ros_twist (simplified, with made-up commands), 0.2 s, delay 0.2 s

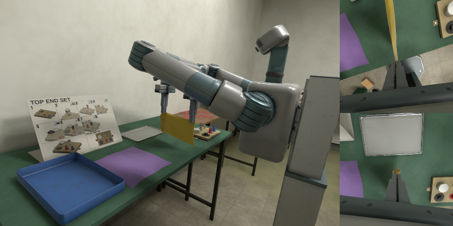R 631 -37 185, 0 0 -100, -18 -98 -1, 2. L 404 5 184, 0 1 -100, -18 -98 -1, 2. Base. Camera -74 892 448, 56 -80 -23, -80 -59 8

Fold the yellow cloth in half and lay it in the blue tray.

right_twist: {linear: {x: 0.002, y: 0.007, z: -0.005}, angular: {x: -0.03, y: 0.00, z: 0.00}}
right_gripper: {position: 0.000}
left_twist: {linear: {x: 0.003, y: 0.009, z: -0.001}, angular: {x: 0.00, y: 0.00, z: 0.00}}
left_gripper: {position: 0.000}
cmd_vel: {linear: {x: 0.050, y: 0.184}, angular: {z: 0.10}}
